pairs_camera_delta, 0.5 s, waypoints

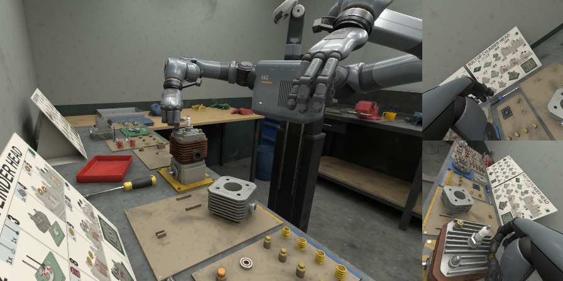R -122 -39 793, -4 95 31, -1 31 -95, 0, tips 17 35 107, 25 56 109, 6 44 67, -13 40 60. L 198 -74 441, -3 96 29, 77 -16 62, 96, tips 17 13 122, 29 -106 123, 6 -107 125, -18 -107 121. Base. Camera 379, 4 -95 -29

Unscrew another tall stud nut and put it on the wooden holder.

R: position x=+2 y=-1 z=-3 rotation rx=+1.3 ry=-36.0 rz=-11.8 thumb thumb_x=+1 thumb_y=+6 thumb_z=-2 index index_x=-1 index_y=-8 index_z=-4 middle middle_x=+0 middle_y=+1 middle_z=-4 ring ring_x=+0 ring_y=+1 ring_z=-2 | L: position x=+0 y=+0 z=+0 thumb thumb_x=+0 thumb_y=+0 thumb_z=+0 index index_x=+0 index_y=+0 index_z=+0 middle middle_x=+0 middle_y=+0 middle_z=+0 ring ring_x=+0 ring_y=+0 ring_z=+0 | base forward=+0 left=+0 turn_left=+0.0
